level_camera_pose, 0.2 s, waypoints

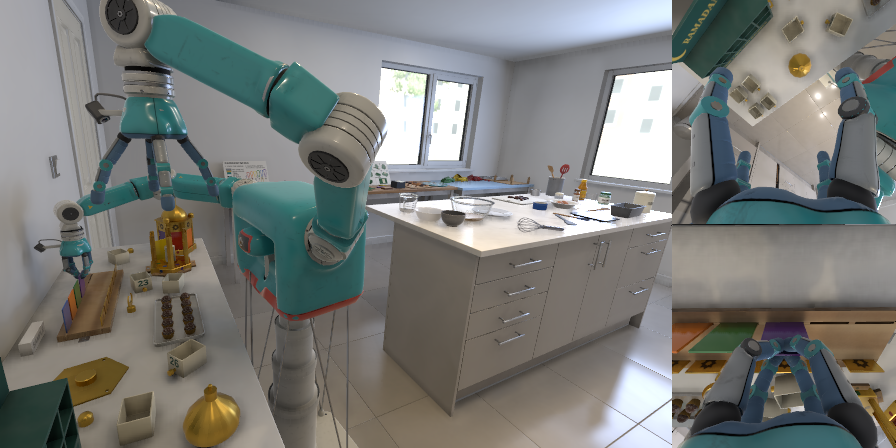R -822 488 1017, 1 100 1, 31 -1 95, 2, tips 0 -7 122, 7 0 123, 0 8 122, -8 0 123. L -246 94 471, 0 100 0, -55 0 83, 126, tips 0 73 123, 73 0 123, 0 -73 123, -73 0 123. Base. Camera 577, 1 27 96, 100 -4 0
R295622504501600501531499595002t500500500i500500500m500500500r500500500 L438523368500600500445500583126t500500500i500500500m500500500r500500500 B500500500

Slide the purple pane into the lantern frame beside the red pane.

R295618505501600500533499594000t500514491i479500485m500480487r521500486
